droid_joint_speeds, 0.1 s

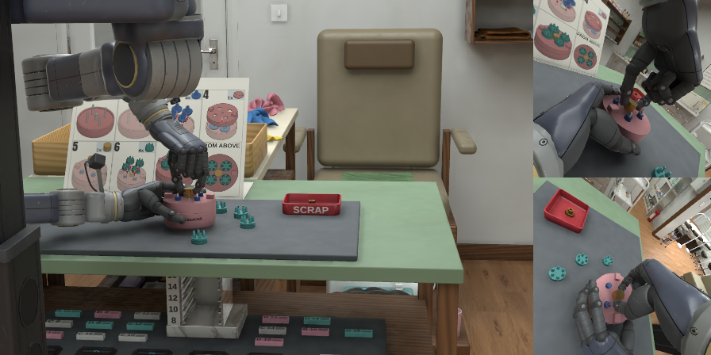R joints -45 80 90 52 -118 -94 104, 538 -151 92, -3 0 -100, -35 -94 1, 10, tips 14 30 124, 16 64 125, 7 45 62, -10 42 56, -22 42 51. L joints 4 27 -43 59 118 -28 -31, 536 -153 53, -11 -96 -25, -97 16 -20, 96, tips 15 10 123, 23 -107 124, 5 -102 126, -12 -100 122, -28 -97 106. Torso joints 618. Base. Camera -1136 -505 485, 97 12 -22, 12 -99 -1

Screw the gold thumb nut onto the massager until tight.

[-0.01, 0.00, 0.00, 0.01, 0.00, 0.00, 0.00, 0.87, 0.000, 0.000, 0.000, 0.000, 0.000, 0.000, 0.000, 0.000, 0.000, 0.000, 0.000, 0.000, 0.000, 0.000, 0.000, 0.00, 0.00, 0.00, 0.01, -0.01, 0.00, 0.00, 0.12, 0.000, 0.000, 0.000, 0.000, 0.000, 0.000, 0.000, 0.000, 0.000, 0.000, 0.000, 0.000, 0.000, 0.000, 0.000, 0.000, 0.000, 0.000, 0.00]
